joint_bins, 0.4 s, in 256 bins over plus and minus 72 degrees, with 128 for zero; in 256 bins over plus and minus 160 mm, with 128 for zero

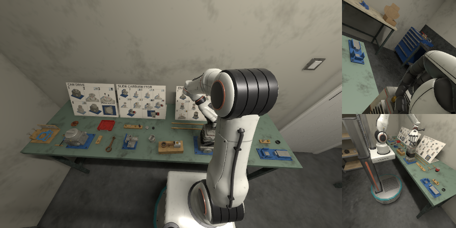R joints -9 20 110 -73 115 110, 445 -102 1034, -18 -24 -95, -57 -76 31, 0, tips 22 59 152, 28 75 157, 10 64 89, -15 61 79, -31 59 72. Torso joints 571. Base. Head 3 49. Camera 18 162 1634, 65 3 -76, 5 -100 0

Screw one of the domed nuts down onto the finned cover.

126 114 141 131 107 125 0 126 121 130 126 136 132 128 128 128 128 128 128 128 128 128 128 128 128 128 128 128
